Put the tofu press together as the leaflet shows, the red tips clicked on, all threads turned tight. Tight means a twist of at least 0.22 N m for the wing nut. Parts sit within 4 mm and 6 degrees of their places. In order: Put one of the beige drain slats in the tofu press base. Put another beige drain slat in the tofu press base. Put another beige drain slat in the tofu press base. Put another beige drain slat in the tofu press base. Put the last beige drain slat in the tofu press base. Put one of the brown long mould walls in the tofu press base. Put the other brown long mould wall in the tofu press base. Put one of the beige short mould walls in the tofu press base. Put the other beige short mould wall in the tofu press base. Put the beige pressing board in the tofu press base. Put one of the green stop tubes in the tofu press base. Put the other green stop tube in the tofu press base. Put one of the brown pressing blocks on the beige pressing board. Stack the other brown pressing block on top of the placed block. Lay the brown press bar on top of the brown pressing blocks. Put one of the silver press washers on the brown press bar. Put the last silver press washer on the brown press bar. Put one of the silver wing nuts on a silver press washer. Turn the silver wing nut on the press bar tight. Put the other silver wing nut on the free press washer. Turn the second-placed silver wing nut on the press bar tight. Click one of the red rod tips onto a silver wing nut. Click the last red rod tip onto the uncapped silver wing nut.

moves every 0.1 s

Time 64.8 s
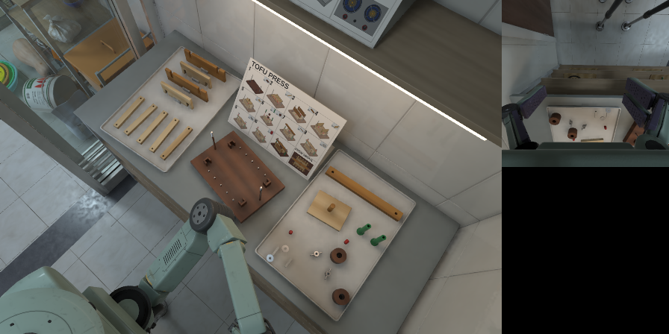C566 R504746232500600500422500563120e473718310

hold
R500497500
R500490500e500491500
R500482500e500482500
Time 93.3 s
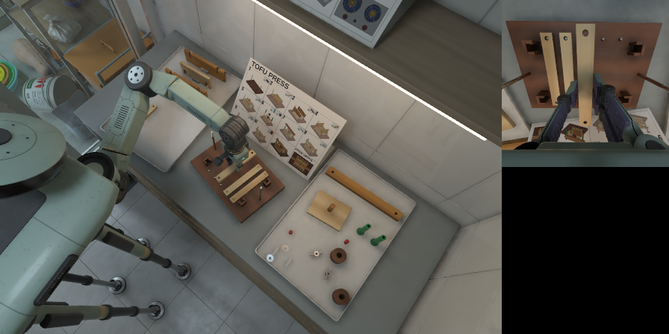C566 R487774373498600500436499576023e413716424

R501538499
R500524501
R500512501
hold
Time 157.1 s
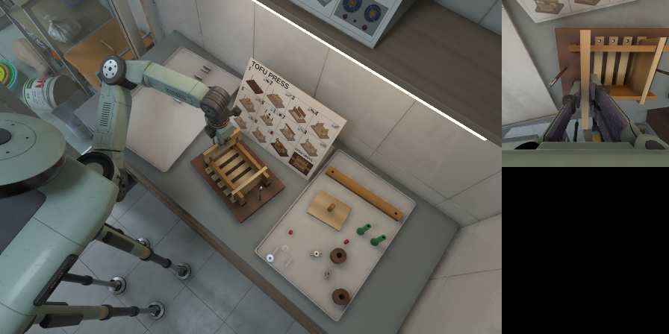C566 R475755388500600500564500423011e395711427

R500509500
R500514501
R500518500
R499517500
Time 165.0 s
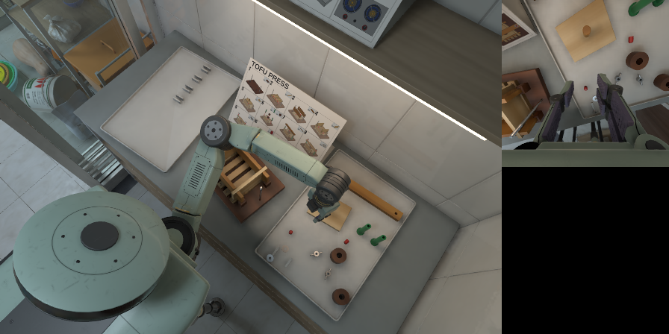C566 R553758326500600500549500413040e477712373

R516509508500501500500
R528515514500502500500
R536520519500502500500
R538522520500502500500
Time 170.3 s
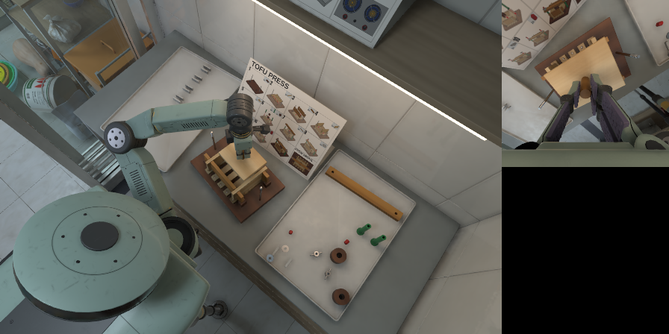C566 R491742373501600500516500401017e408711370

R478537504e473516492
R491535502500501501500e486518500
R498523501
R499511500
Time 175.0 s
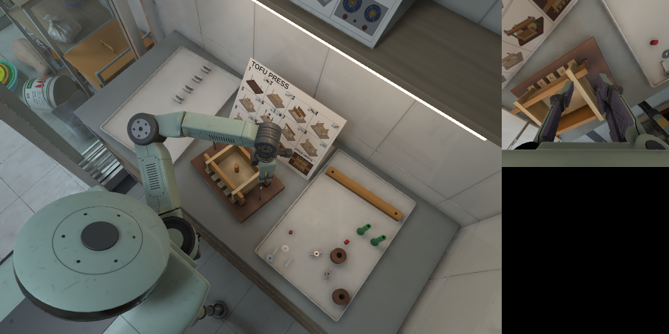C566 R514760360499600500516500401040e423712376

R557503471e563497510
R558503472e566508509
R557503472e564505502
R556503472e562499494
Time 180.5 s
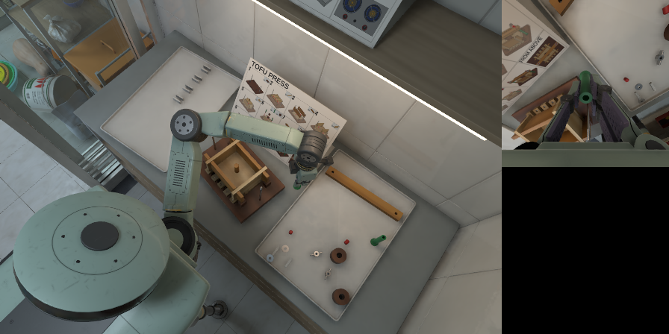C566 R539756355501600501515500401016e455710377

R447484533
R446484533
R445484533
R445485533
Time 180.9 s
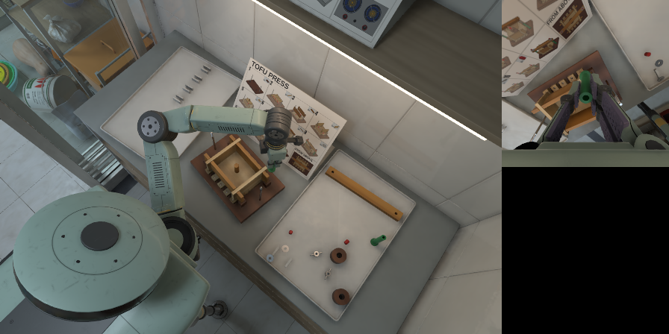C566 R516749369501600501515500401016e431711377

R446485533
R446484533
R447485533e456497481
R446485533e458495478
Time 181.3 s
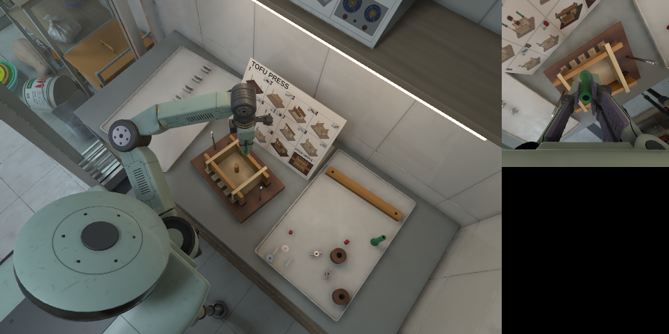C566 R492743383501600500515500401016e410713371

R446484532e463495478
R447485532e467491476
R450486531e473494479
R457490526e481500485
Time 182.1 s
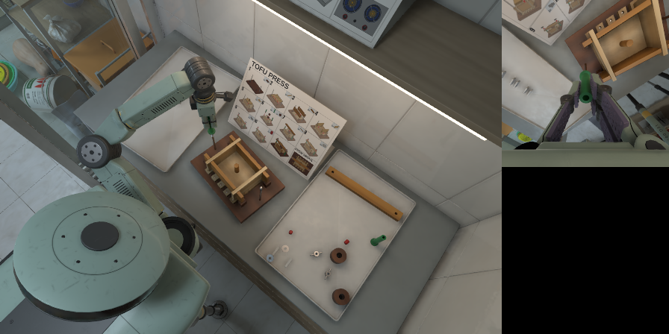C566 R465739400500600500515500401016e392709357

R500500500
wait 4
R500501500
R500503500
R500505500
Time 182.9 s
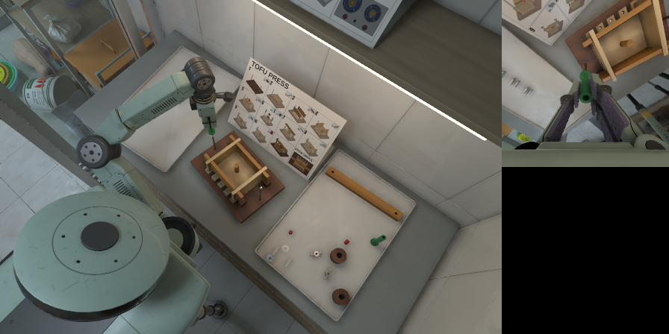C566 R465739400500600500515500401016e391709357

R500506500
R500506500
R500505500
R500504500
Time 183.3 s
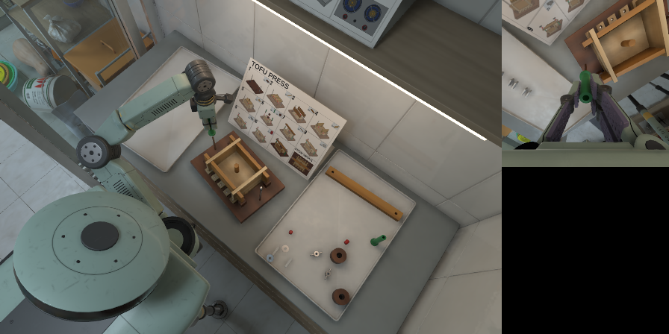C566 R465742400500600500515500401016e391711357

hold
hold
hold
R500509500
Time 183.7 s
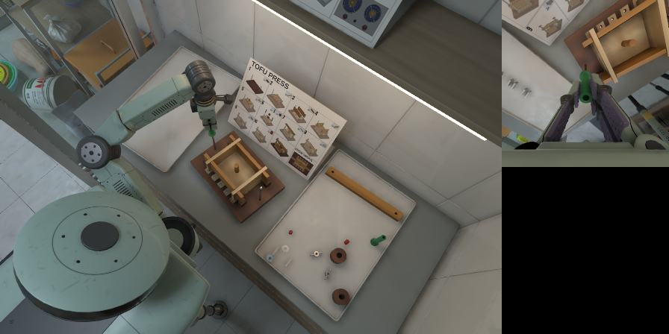C566 R465743400500600500515500401016e391711357

R500518500
R500524500
R500525500
R500527500
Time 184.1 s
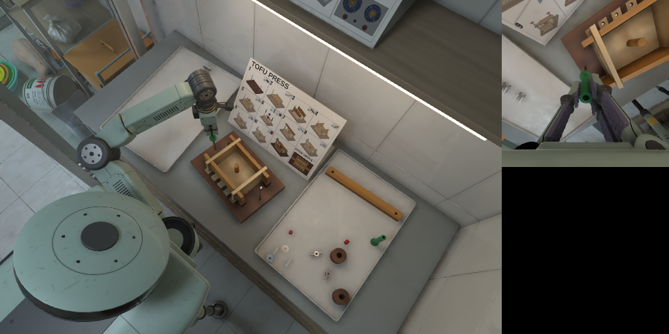C566 R465753400500600500515500401016e389715358

R500526500
R500527500
R500526500
R500527500
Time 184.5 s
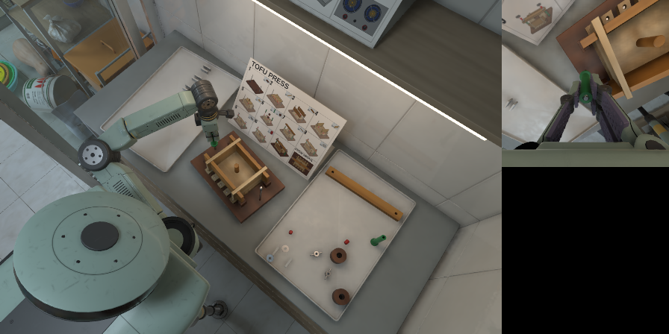C566 R465765400500600500515500401016e387721359

R500526500
R500522500
R500518500
R500513500
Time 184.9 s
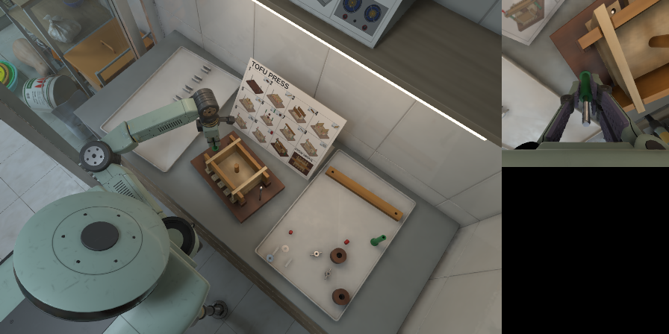C566 R465774400500600500515500401016e385726359

R500507500
R500503500
hold
hold
R500500500
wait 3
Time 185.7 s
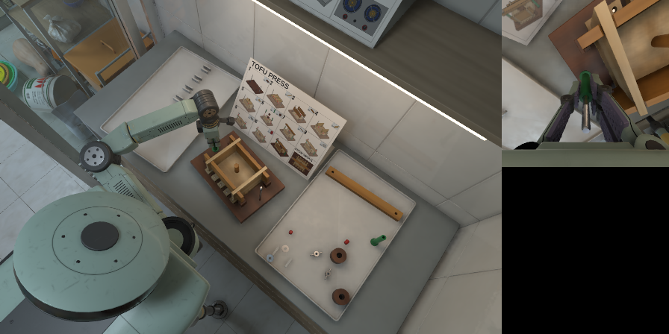C566 R465775400500600500515500401016e385726359

R500500500500500500512
hold
hold
hold
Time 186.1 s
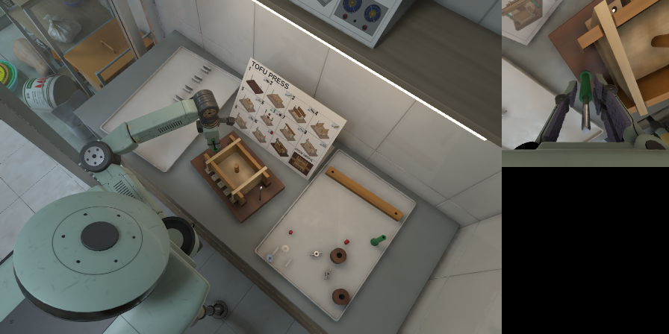C566 R465775400500600500515500401028e385726359

R500497500
R500488500
R500476500
R500463500
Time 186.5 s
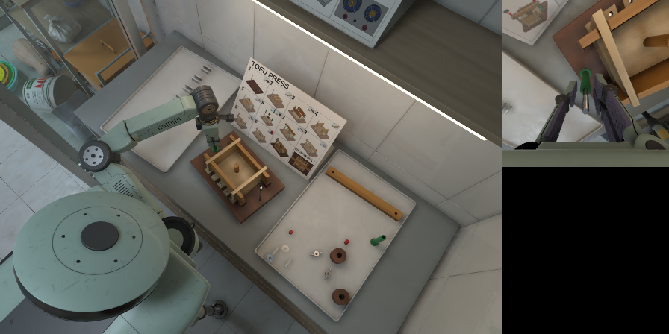C566 R465768400500600500515500401028e385724359

R502452499500500500512
R505445497
R515451491
R533475480
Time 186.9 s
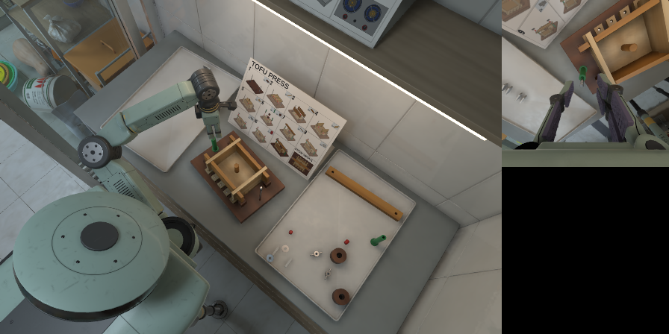C566 R470747397501600501515500401040e390713358

R547494471
R551504468
R552506467
R552507467e537492517
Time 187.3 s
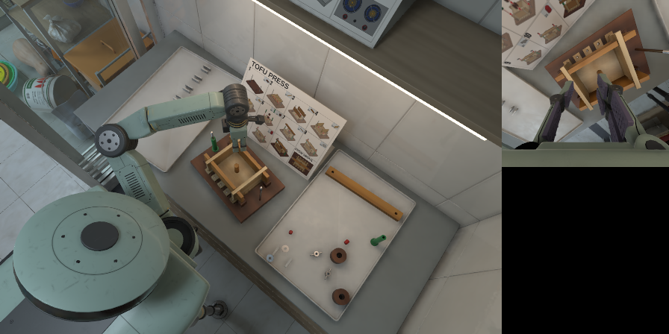C566 R492748383500600501515501401040e404707365

R552508468e542503523
R553508467e546503522
R552507467e550508521
R552507467e553507517
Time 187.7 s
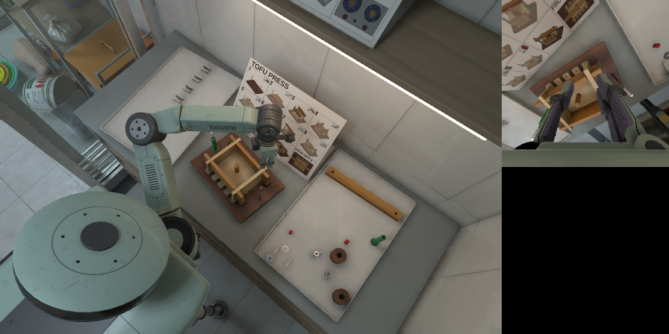C566 R515751369500600500515501401040e424708374

R552507468e553499509
R552506468e554498505
R551506468e557509506
R552507468e558510502
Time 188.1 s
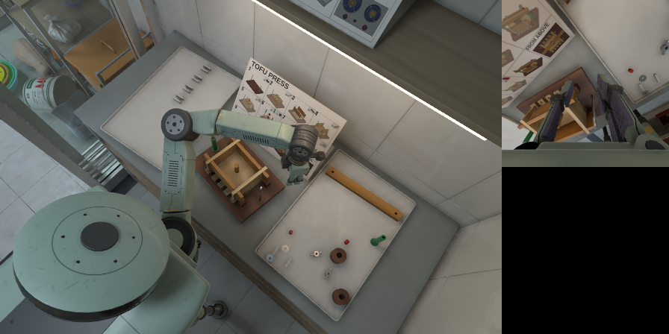C566 R535754357499600500515501401040e449709377

R552508468
R553507467
R552506468
R552507468
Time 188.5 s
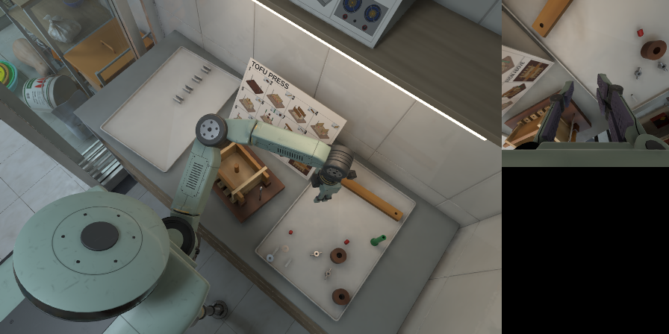C566 R557757342499600500515500401040e474709373

R552507468
R552507468
R552507469
R553507469
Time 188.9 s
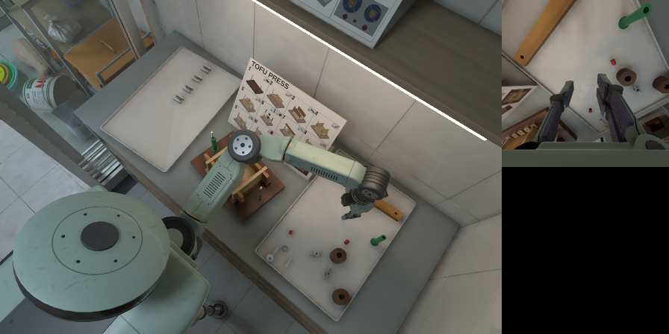C566 R583760327499600500515500401040e497711361

R554507468
R554507468
R551507469
R547507472
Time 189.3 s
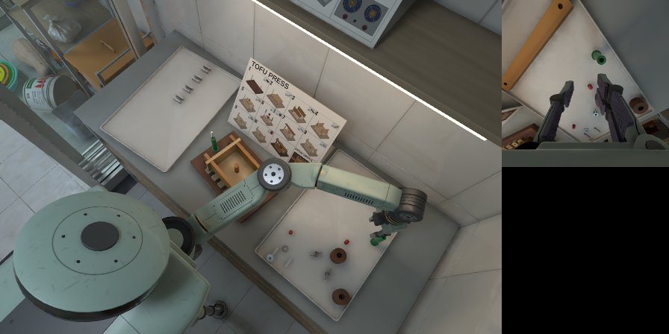C566 R605763313499600500515500401040e518716340

R537509479
R522513488
R509514497
R503508501
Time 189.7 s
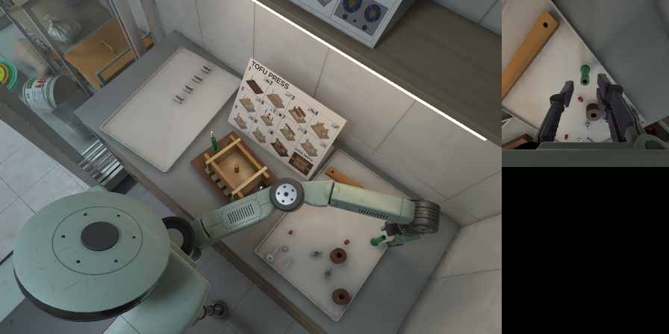C566 R613767308499600500515500401040e526721327

R501502502
hold
hold
hold
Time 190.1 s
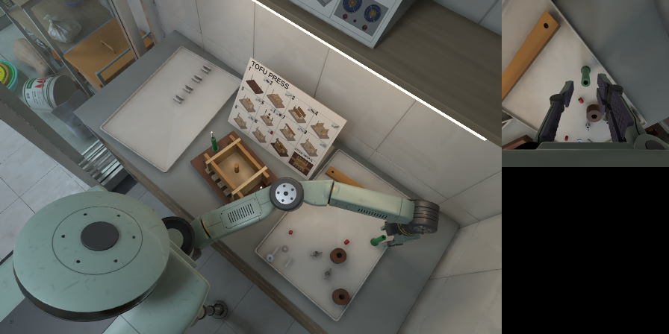C566 R613768308500600500515500401040e526721328

R500508500
R500517500
R500522501
R500523500
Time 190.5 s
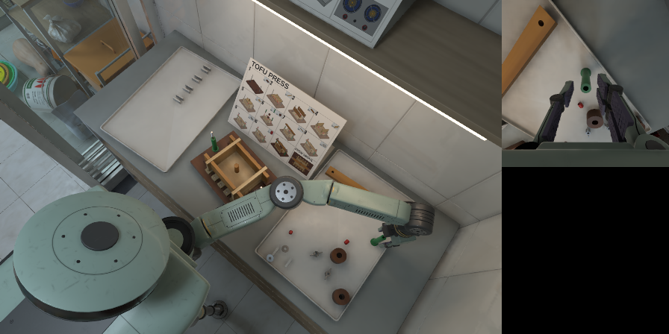C566 R613774308500600501515500401040e526724330

R500521500
R500517500
R500510500
hold
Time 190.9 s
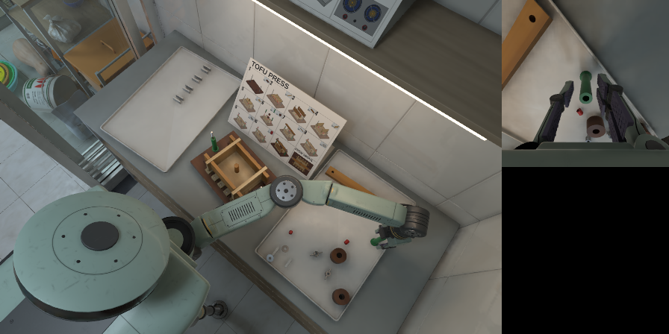C566 R613781308500600500515500401040e526727331

hold
R500499500500500500470
hold
hold
hold
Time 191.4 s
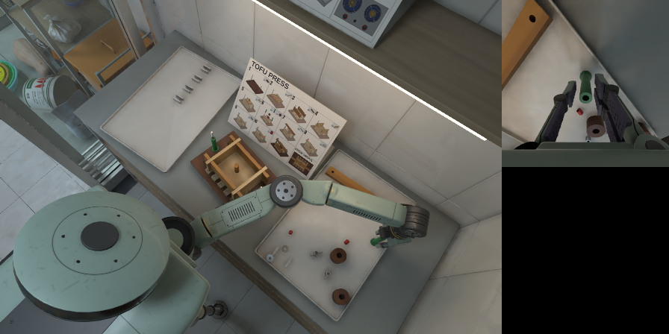C566 R613781308500600500515500401027e526727332

hold
hold
hold
hold
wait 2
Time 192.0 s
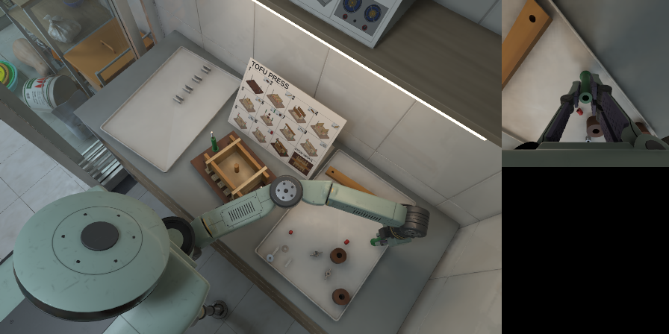C566 R613781308500600500515500401016e526727332

R499490501
R495481502
R481476507
R465477513
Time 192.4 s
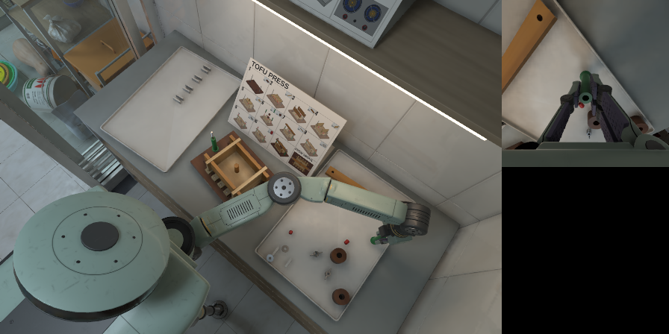C566 R610774309500600501515501401016e523723335

R453477519
R447478521
R444478521
R445479520
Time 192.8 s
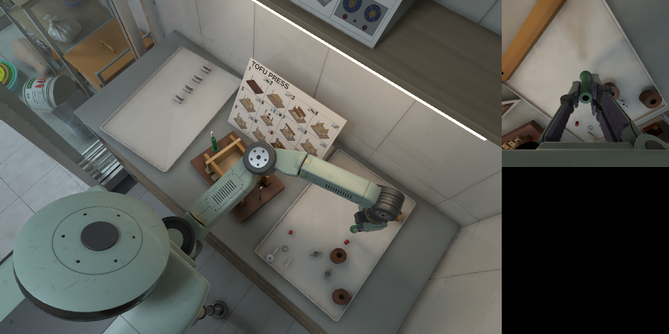C566 R588765318502600501515501401016e505713355

R445479521
R445479520e455496531
R444479521e456504530
R445479522e454501525
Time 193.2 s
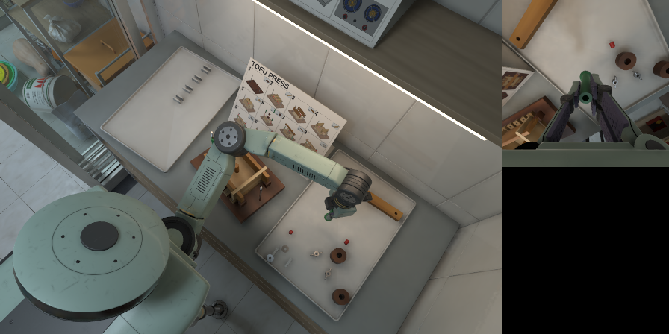C566 R564755326502600501515500401016e485710368

R445479521e451496520
R444479520e449495516
R444479521e448497513
R445479522
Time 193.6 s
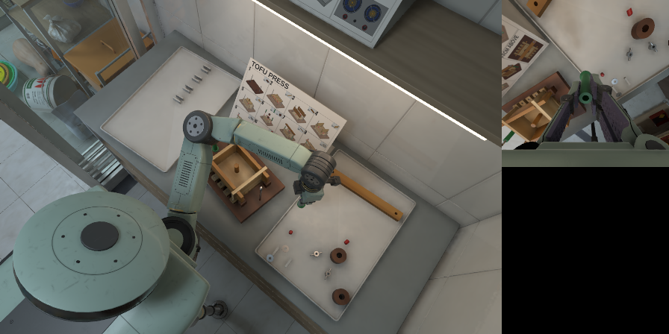C566 R540746335501600501515500401016e462709376

R445479521e444494504
R446479520
R449481519
R456486517500500501500
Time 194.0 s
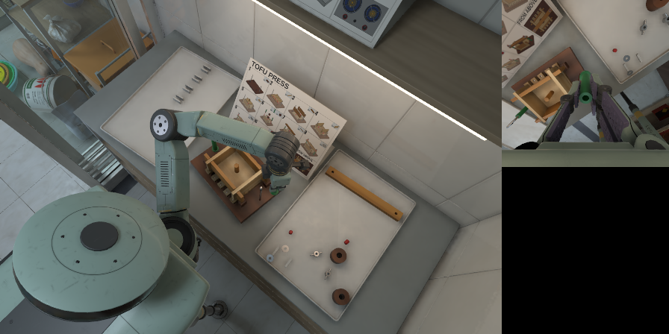C566 R517738344501600501515500401016e439708377

R471498511
R487509505
R496509502
hold
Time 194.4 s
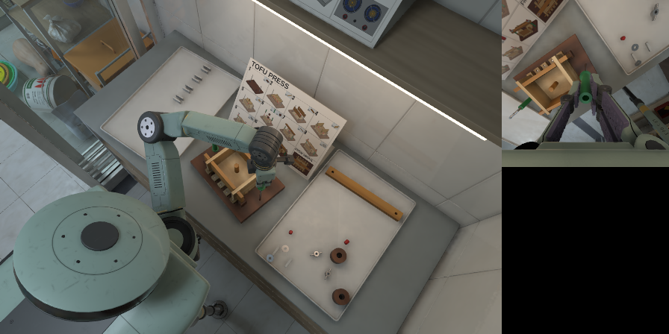C566 R509739347500600501515501401016e431711377

R500500500
hold
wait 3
R500501500
R500503500
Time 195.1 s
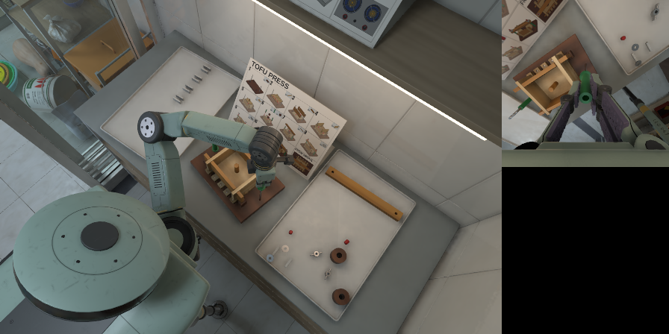C566 R509739347500600501515501401016e431712377

R500505500
R500506500
R500506500
R500505500
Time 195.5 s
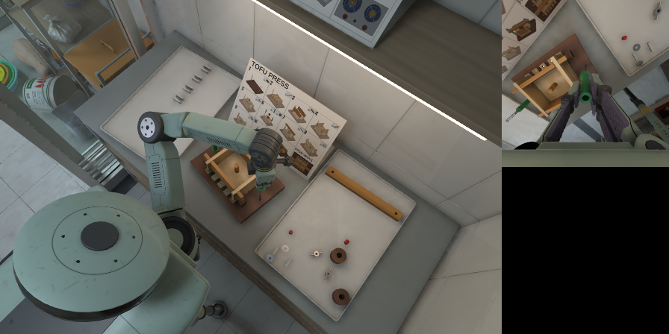C566 R509742347500600501515501401016e431713378

R500504500
hold
hold
hold
R500508499
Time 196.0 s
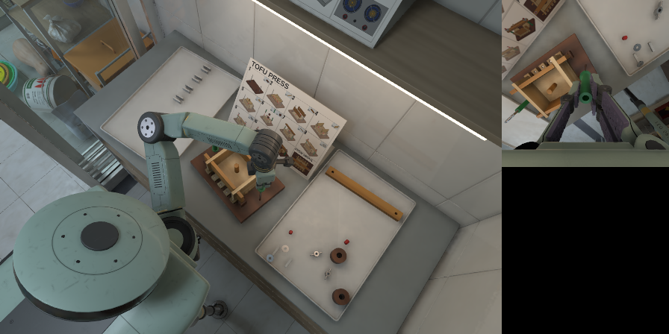C566 R509742347500600501515501401016e430713378

R500517499
R500523500e492503500
R500526501e488497496
R500527500e490501498
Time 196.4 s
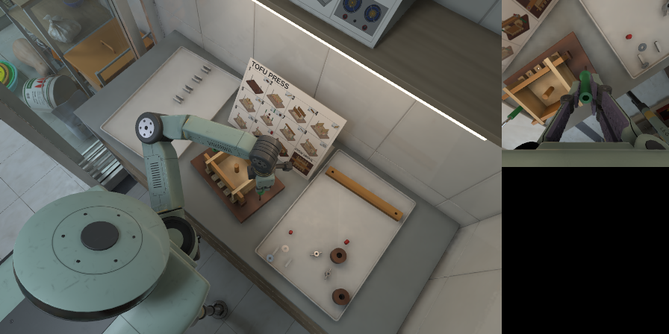C566 R509752347500600501515501401016e428714378

R500527500
R500526500
R500526500
R500526500
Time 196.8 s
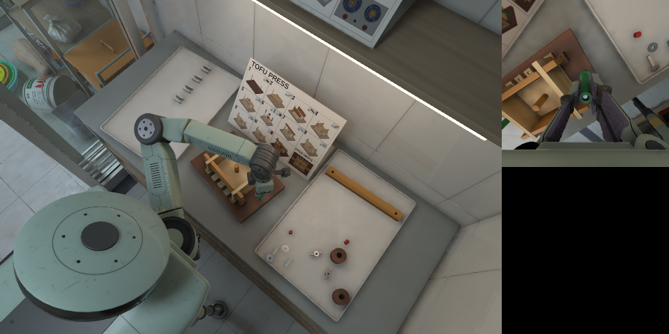C566 R509764347500600501515501401016e426718379

R500525500
R500523500
R500519500
R500512500
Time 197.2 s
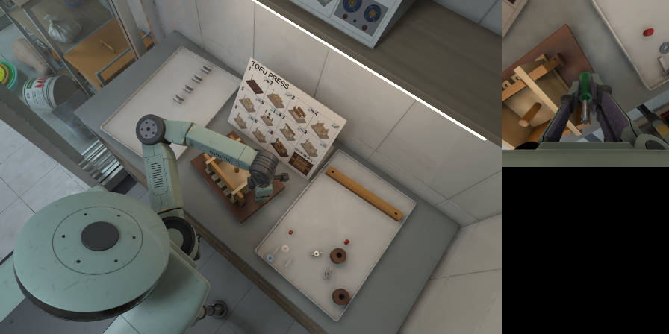C566 R509774347500600501515501401016e426723380

R500506500
R500503500
hold
hold
R500500500
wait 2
